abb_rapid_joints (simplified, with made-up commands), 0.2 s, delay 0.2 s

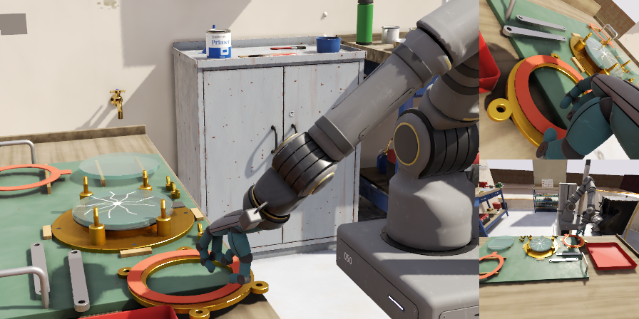R joints -96 32 -75 132 -15 30 103, 414 48 47, 14 4 -99, 46 -89 3, 20, tips 14 17 91, 14 62 91, 5 37 62. Torso joints 530. Base. Camera 636 885 476, -27 -92 -29, -96 29 -1
MoveAbsJ [-95.7,32.4,-75.3,132.3,-14.7,29.9,103.2], v10, fine, tool0;
g_MoveTo 19.9;
Set_thumb [14.0,17.0,90.6];
Set_index [14.0,62.1,91.2];
Set_middle [5.3,36.7,62.4];
Set_torso [529.8];
Set_base [0.0,0.0,0.0];

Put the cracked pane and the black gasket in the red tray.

MoveAbsJ [-113.1,25.2,-95.0,129.2,-18.9,41.7,98.7], v400, fine, tool0;
g_MoveTo 19.7;
Set_index [14.0,62.2,91.2];
Set_middle [5.3,37.0,62.0];
Set_base [0.0,-0.1,0.0];
